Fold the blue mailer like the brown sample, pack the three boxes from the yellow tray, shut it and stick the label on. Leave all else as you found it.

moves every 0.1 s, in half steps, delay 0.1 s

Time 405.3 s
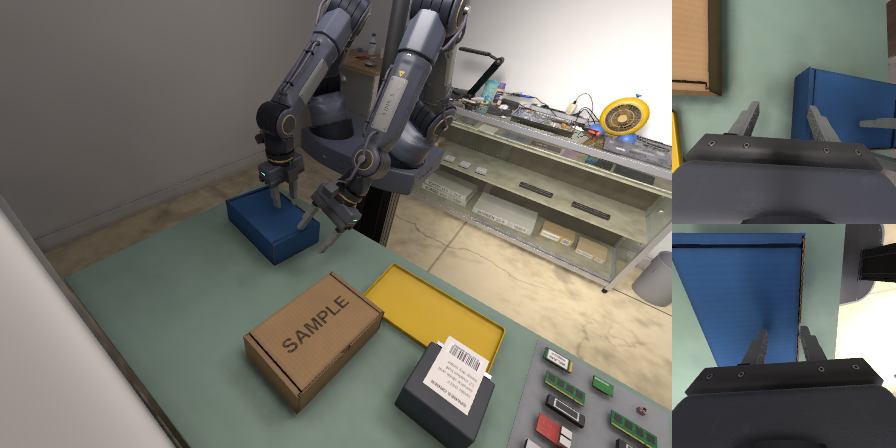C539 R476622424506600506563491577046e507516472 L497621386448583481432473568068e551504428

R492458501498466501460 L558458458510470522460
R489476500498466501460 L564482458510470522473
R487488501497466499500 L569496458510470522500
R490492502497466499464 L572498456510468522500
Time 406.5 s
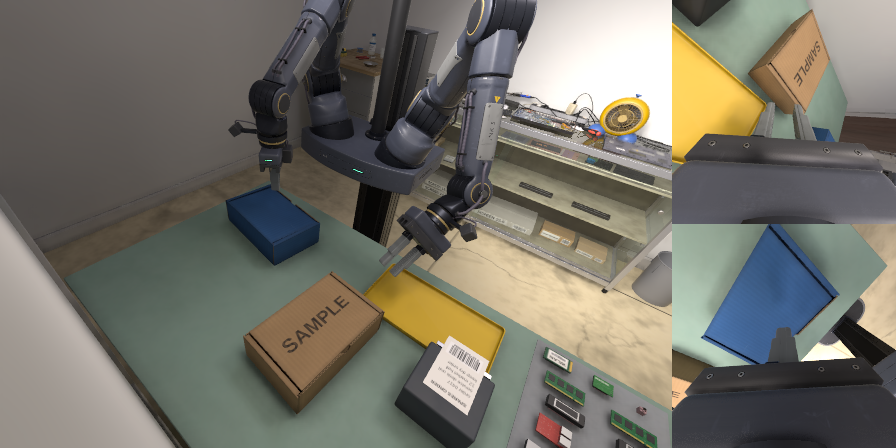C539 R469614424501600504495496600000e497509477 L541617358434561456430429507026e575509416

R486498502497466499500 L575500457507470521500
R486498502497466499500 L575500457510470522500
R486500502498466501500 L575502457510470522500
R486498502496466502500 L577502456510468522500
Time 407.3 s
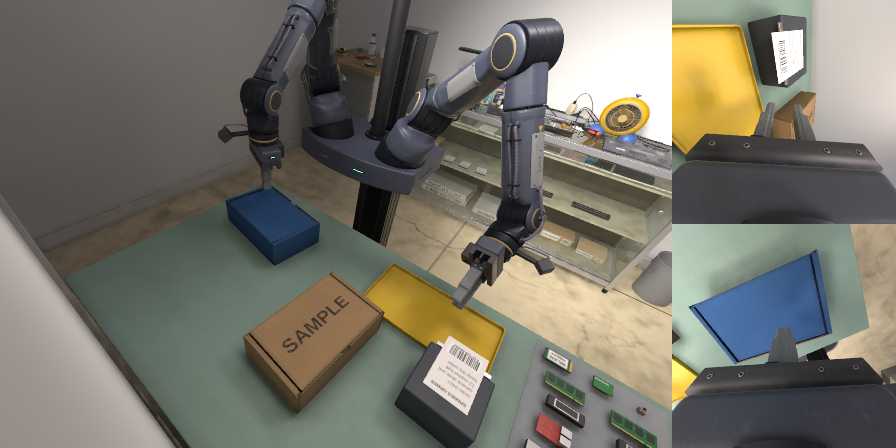C539 R463614423500600501448499586000e489507479 L573618339441549436460413471026e587520408

R487498501498466501500 L553500472505480515500
R486498502497470499500 L533498485502486510500
R491498504497480499500 L511498495
hold
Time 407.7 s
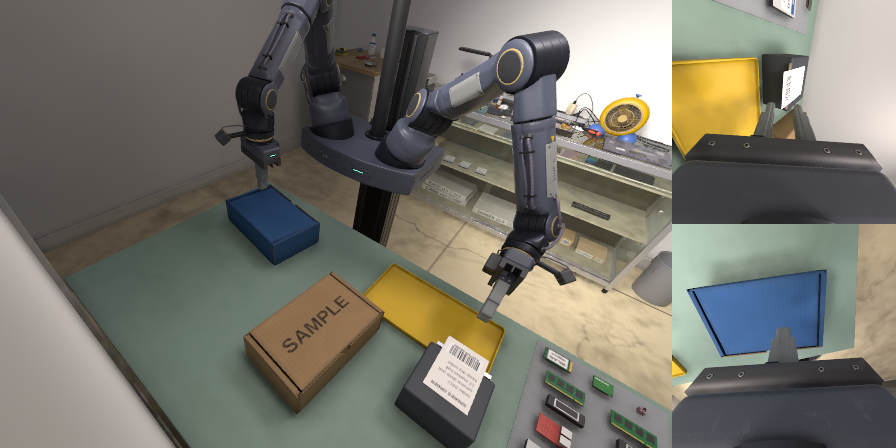C539 R460614423500600500432500573000e485506480 L580618334445547431470411464026e590523407

R501500502 L499498503
hold
hold
R499498503
hold
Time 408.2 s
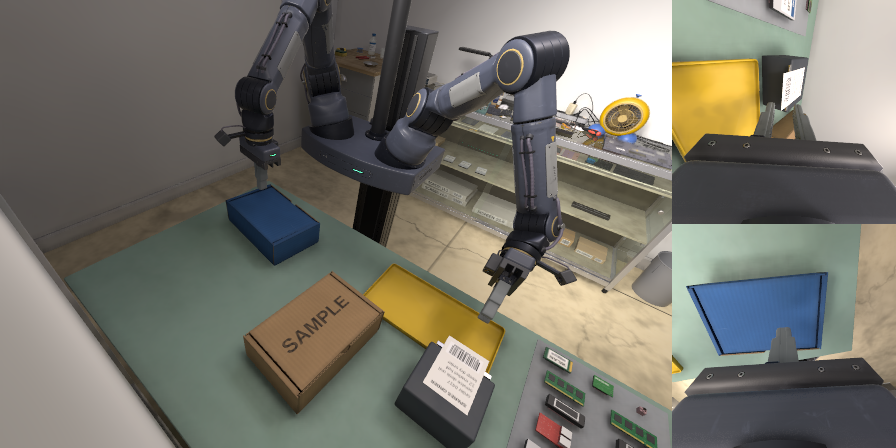C539 R460614423500600500431500573000e485506480 L580618334445547431470411464026e590523407

R497498503 L500496504
hold
hold
hold
L491510489493500508496
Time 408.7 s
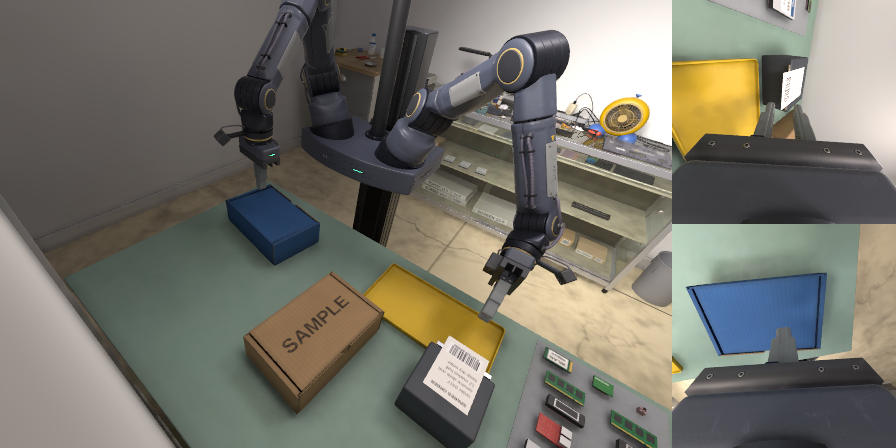C539 R460614423500600500431500573000e485506480 L580618335445547431470411464026e590522407

L480522476482500515500
L477532469476498520500
L476530467472498521500
L477522469477498517500
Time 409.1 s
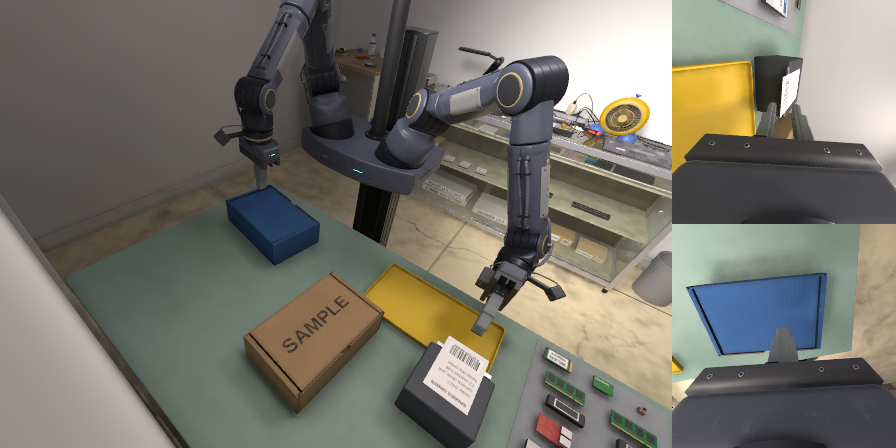C539 R460614423500600499431500573000e485506480 L576624328440528425482404478022e593536400

L479512472485498511500
L478504475
L480500480498500501500
L488498488
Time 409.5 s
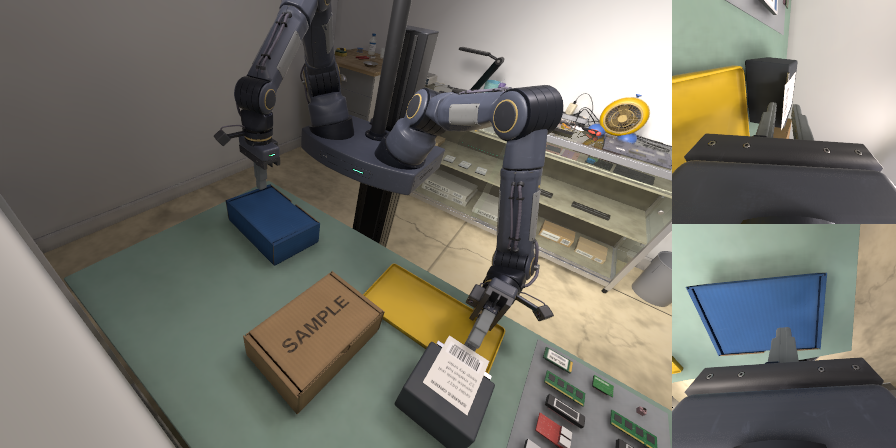C539 R460614423500600500431500573000e485506480 L572626322440521423487402484022e592542397

hold
hold
L499498503500500500478
hold
hold
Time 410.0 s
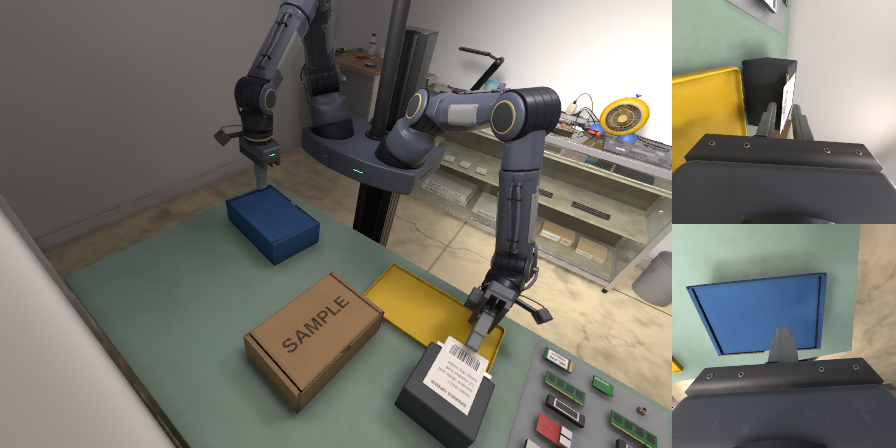C539 R460614423500600500431500573000e485506480 L571626322440521423487402484022e592543397

hold
hold
hold
hold
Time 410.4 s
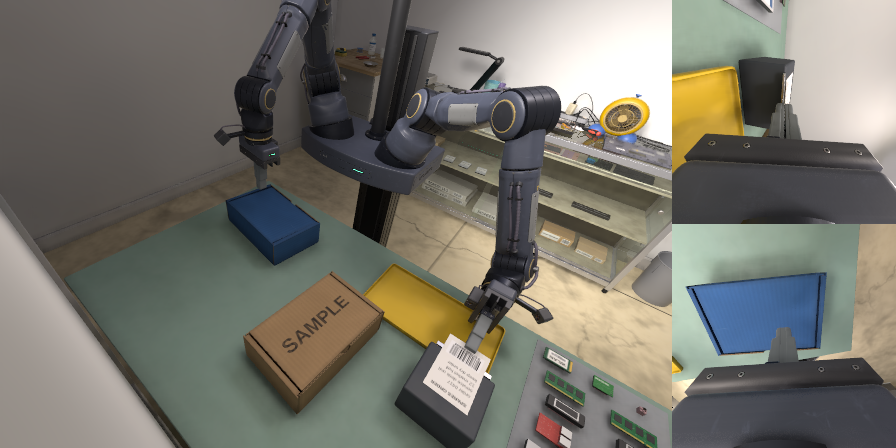C539 R460614423500600499431500573000e485506480 L571625321440519423488402485000e592542397

hold
L499490503
L498474501
L496456500
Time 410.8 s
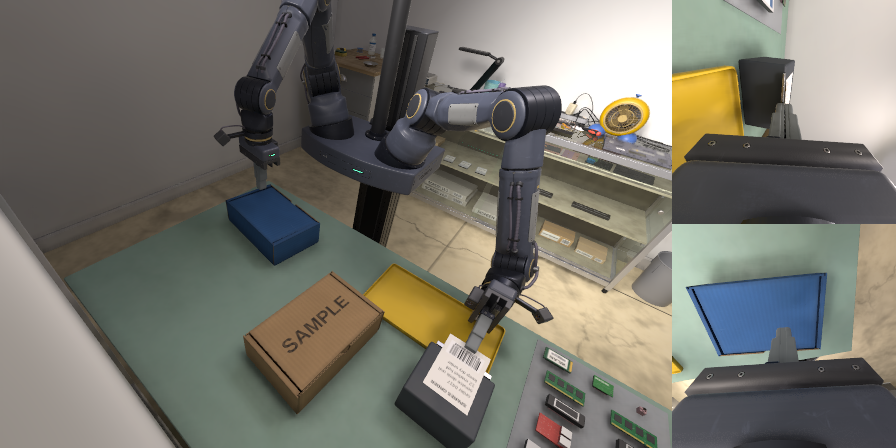C539 R460614423500600500431500573000e485506480 L571623321440520423487402484000e592540398

L495448498
L489440500500502500500
L484440503500506500500e486458517
L476454511499520498500
